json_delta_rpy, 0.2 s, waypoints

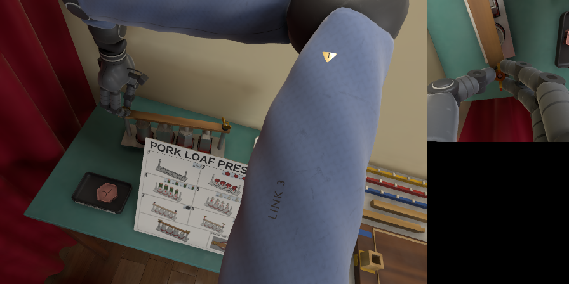R 764 72 985, 0 1 -100, -96 27 0, 6, tips 0 -15 176, 15 11 177, -15 16 178. Base. Camera 285 -190 1608, 56 -2 -83, 16 -98 13

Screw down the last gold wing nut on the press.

{"arm": {"position": {"x": 0.4, "y": 0.2, "z": -0.2}, "rotation": {"roll": -0.4, "pitch": 0.2, "yaw": -9.5}, "grip": 0.00, "thumb": {"thumb_x": 0.0, "thumb_y": 10.0, "thumb_z": -5.0}, "index": {"index_x": 0.0, "index_y": -7.0, "index_z": -3.0}, "middle": {"middle_x": 0.0, "middle_y": -12.0, "middle_z": -5.0}}}
